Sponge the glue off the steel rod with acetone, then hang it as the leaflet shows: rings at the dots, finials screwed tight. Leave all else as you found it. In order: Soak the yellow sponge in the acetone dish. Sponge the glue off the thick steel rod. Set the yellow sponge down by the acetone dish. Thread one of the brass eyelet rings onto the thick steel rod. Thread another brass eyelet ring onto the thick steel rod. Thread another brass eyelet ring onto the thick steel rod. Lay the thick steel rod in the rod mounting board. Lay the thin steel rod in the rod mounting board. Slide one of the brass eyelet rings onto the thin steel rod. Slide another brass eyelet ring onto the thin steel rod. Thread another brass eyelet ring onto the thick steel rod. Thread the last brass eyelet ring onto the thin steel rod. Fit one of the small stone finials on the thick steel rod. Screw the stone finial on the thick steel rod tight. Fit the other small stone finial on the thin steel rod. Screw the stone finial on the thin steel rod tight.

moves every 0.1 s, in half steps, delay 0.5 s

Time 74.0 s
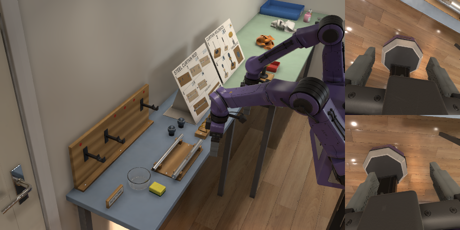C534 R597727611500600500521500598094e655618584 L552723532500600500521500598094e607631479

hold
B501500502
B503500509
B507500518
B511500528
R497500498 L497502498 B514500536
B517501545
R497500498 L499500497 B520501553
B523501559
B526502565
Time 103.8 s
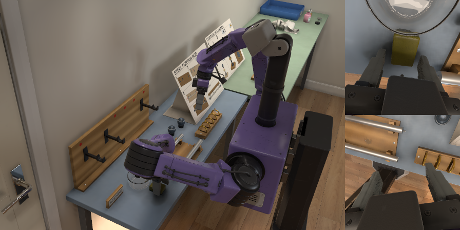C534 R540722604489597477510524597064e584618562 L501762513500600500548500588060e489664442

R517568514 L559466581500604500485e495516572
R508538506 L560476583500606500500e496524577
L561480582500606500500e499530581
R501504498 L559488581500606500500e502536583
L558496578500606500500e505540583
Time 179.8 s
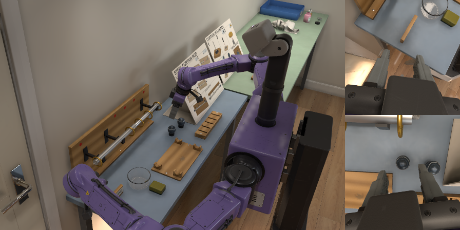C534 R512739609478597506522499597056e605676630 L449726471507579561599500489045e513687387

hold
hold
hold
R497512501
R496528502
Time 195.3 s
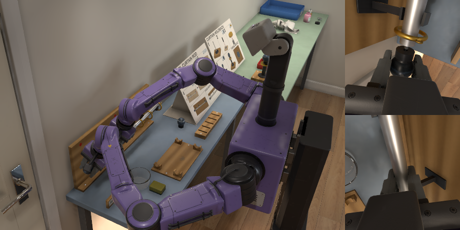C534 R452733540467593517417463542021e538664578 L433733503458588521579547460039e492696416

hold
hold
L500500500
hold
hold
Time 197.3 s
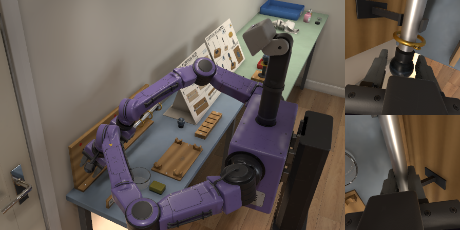C534 R452733540467593517417463542021e538664578 L433734504459589521579546460052e491696417

L483522508
L480534508500498500500
L480542508e498524518
L492538502e502522504
L508528496
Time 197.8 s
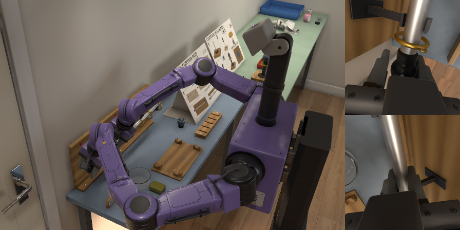C534 R452733540467593517417463542021e538664578 L432736504467593517583537458046e490696421

L518506491
L522482488
L522460488
L525448488
L525444488
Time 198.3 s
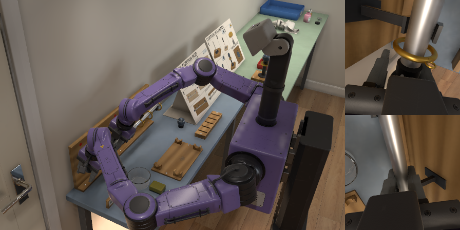C534 R452733540467593517417463542021e538664578 L430742505467593517583537459046e489698424

L522448488
L508458496e499486497
L492470504e496492509
L482494509e493504522
L478518512
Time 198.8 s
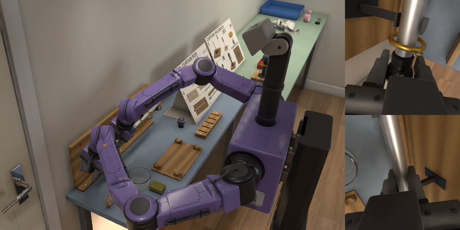C534 R452733540467593517417463542021e538664578 L433737504467593517583537459047e490696421

L478542512
L477552513
R501504498 L475556512
L478554512
L491542503e502522504
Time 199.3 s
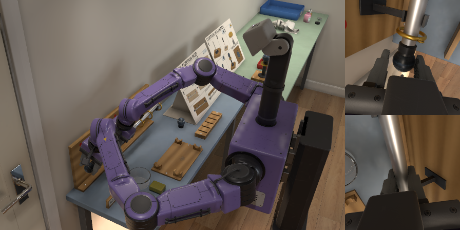C534 R452733540467593517417462542021e538664578 L433731503467593516583537459046e490693420

L508528496
L518506491
L522482488
L522460488
L522448488
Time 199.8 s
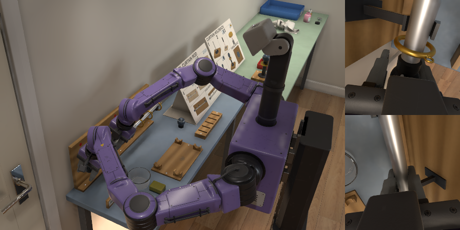C534 R452733540466593517418462542021e538664578 L430741505467593517583537459047e489697423

L525444488
L522448488e503482485
L508458496e499488497
L492470504e496492509
L486482507e494496516
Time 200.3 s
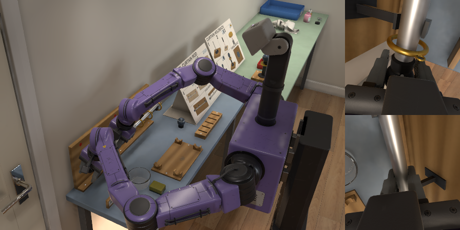C534 R452733540467593517417463542021e538664578 L432740504467593517583537459047e490697421

hold
hold
hold
L491512506
L486528507
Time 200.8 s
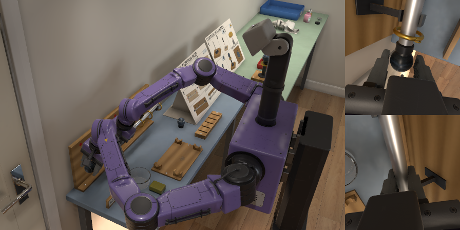C534 R452733540467593517417463542021e538664578 L434731503467593517583537459046e490694420

L479546510
L477556513
L475556512
L479552510e499526516
L493540503
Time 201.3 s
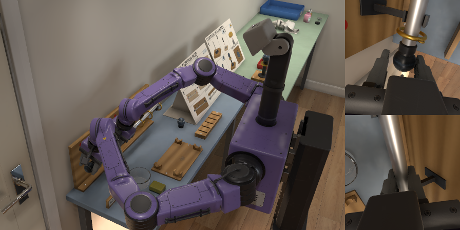C534 R452733540466593517418462542021e538664578 L433731503467593516583537458047e490694421

L509526494
L519502489
L522480488
L522456488
L525448488
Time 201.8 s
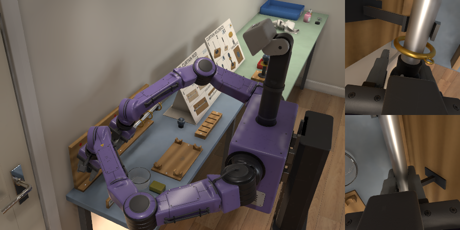C534 R452733540467593517418462542021e538664578 L430741505467593517583537458046e489697424

L525444488
L519450489e503482485
L505460496e499488497
L489474505e494498516
L479498510
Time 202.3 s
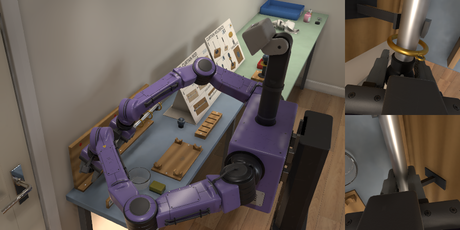C534 R452733540467593517417463542021e538664578 L432740504467593517583537459047e490697421

L478522512
L478544512
L477554513
L477556513
L479552510
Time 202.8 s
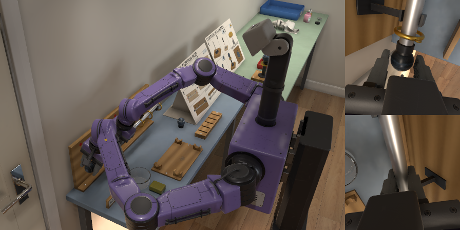C534 R452733540467593517417463542021e538664578 L434731503467593517583537459046e490694420

L493540503
L509526494e506514487
L518502488e507504478
L522478488e505498482
L522456488
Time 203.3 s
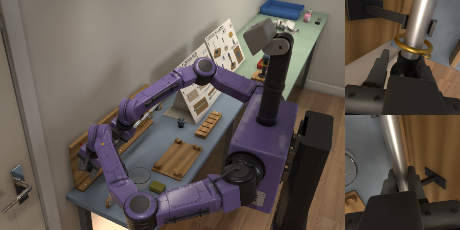C534 R452733540466593517418462542021e538664578 L430739505467593517583537458047e489697423

L525446488
L525444488
L519450489
L505460496
L488474504
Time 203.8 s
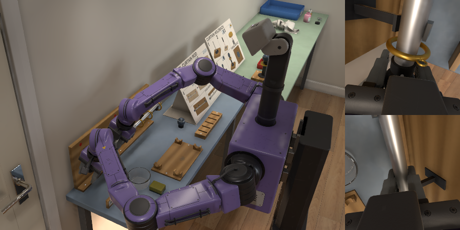C534 R452733540467593517417463542021e538664578 L432741504467593517583537459047e490698422

L480496508
L478522512e496514517
L478544512e497526519
L475558512
R501504498498498499500 L474560514
